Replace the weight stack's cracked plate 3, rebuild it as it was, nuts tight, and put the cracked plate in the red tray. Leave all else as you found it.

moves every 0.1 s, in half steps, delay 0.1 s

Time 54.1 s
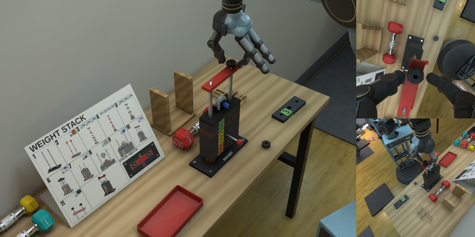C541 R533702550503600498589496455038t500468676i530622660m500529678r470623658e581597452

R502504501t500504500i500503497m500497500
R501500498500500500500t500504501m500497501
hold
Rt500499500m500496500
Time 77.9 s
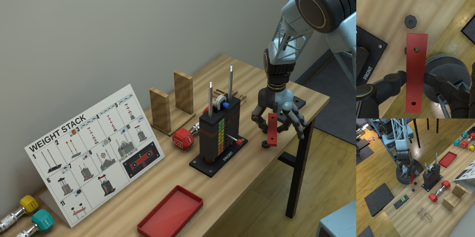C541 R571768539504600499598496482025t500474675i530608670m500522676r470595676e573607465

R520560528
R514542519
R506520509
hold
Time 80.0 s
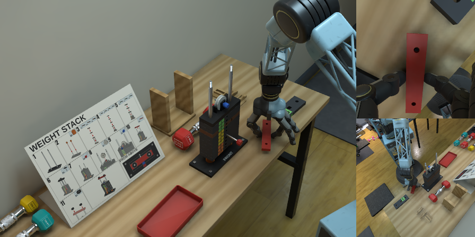C541 R570789555503600499598497483033t500470675i530608670m500526677r470595676e567626487

Rt500498500
R500500500
Ri500504497m500502500r500507497
Ri500508494m500503500r500518490
Rt500499501i500512491m500503501r500520489
Ri500510492m500503501r500518488
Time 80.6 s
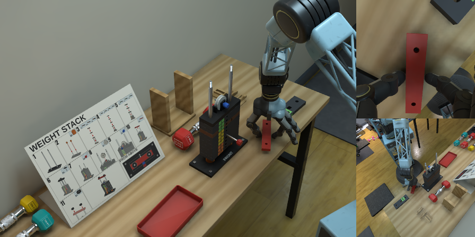C541 R570789555503600499598497483036t500469675i530615665m500528677r470609669e567626487

Ri500509492r500514490
R500496500t500498500i500505495m500503500r500509492
R500480500t500494500i500505496m500506500r500506495
R497460501496502502500t500498500m500502500r500503497
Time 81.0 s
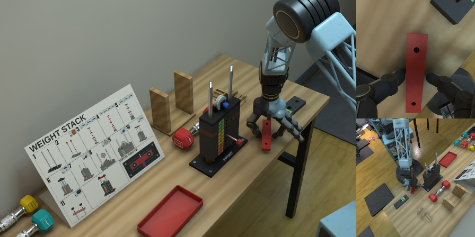C541 R570788555503600499598497483040t500467676i530619662m500531678r470622659e567626487

R491438503487508505500t500496500m500504500
R480424508473514508500t500494500i500505496m500506500r500501499
R471422514463518511500t500491500m500509500e524504526
R467424521456520516500t500492500i500502498e528518548
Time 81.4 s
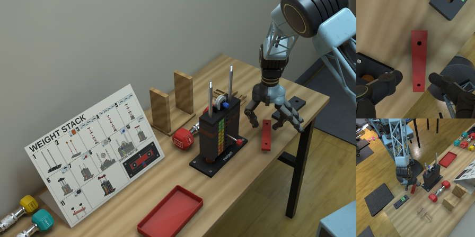C541 R567774556498599486597499476051t500462676i530623658m500536678r470624657e570622485

R461424522449524521500
R457424524444528525500
R453424519443530531500
R449426511443530534500
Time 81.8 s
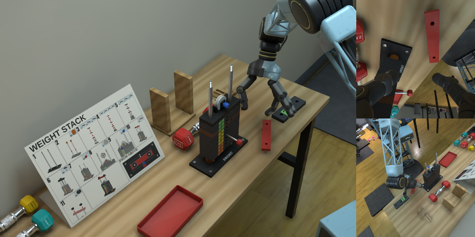C541 R556756560475584451589501455063t500456676i530624657m500542678r470625657e580628501

R447428503450528534500
R448434494458524530500
R457446488470518523500
R467462488482512517500
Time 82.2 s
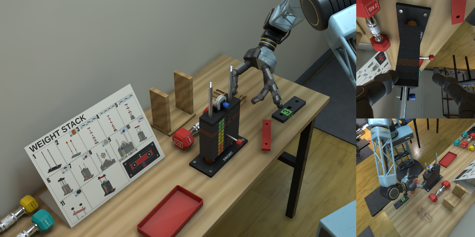C541 R545741559451560437580501439063t500456676i530624657m500542678r470625657e588632509

R481478492489506509500
R492490497494502506500
hold
hold
